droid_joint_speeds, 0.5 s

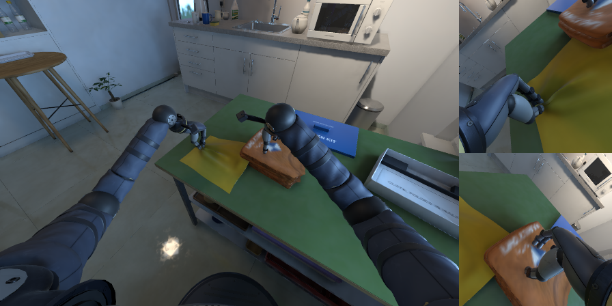R joints 55 14 -47 98 19 -101 54, 602 -64 72, 2 0 -100, 99 -12 2, 52, tips 15 13 124, 23 80 125, 6 80 125, -10 40 66, -21 39 60. L joints 41 30 -26 91 48 -77 2, 624 202 16, -1 -7 -100, -90 43 -2, 0, tips 17 -31 123, 23 -45 124, 6 -45 124, -10 -40 57, -22 -41 52. Torso joints 530. Base. Camera 128 11 502, 69 10 -72, 14 -99 0

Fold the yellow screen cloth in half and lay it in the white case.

[0.00, 0.00, 0.00, 0.00, 0.00, 0.00, 0.00, 0.43, 0.000, 0.000, 0.000, 0.000, 0.000, 0.000, 0.000, 0.000, 0.000, 0.000, 0.000, 0.000, 0.000, 0.000, 0.000, 0.02, 0.02, 0.01, 0.02, 0.02, -0.03, 0.00, 1.00, 0.000, 0.000, 0.000, 0.000, 0.000, 0.000, 0.000, 0.000, 0.000, -0.002, -0.004, -0.003, 0.000, 0.000, 0.000, 0.000, 0.000, 0.000, 0.000]
